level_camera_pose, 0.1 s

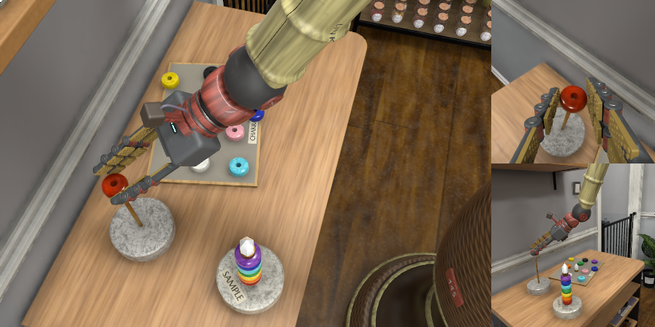R -219 614 323, -78 60 -21, -40 -20 90, 39. Camera 830, -3 87 49, 100 4 0
R445653331422560479460480590039

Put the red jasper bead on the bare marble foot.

R445657331422560479460480590031
